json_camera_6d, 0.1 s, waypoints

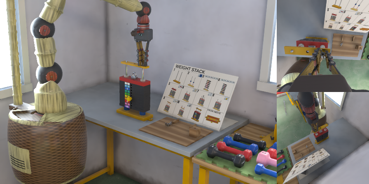R 26 -161 2219, 0 95 30, 82 17 -55, 15. Base. Camera 1562, 1 -95 -30
{"arm": {"position": [0.026, -0.161, 2.219], "rotation": [0.573, -0.250, 0.781, 0.820, 0.171, -0.546], "gripper": 0.015}, "base": [0.000, 0.000, 0.000]}

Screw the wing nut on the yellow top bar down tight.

{"arm": {"position": [0.025, -0.161, 2.220], "rotation": [0.758, -0.199, 0.621, 0.652, 0.231, -0.722], "gripper": 0.000}, "base": [0.000, 0.000, 0.000]}
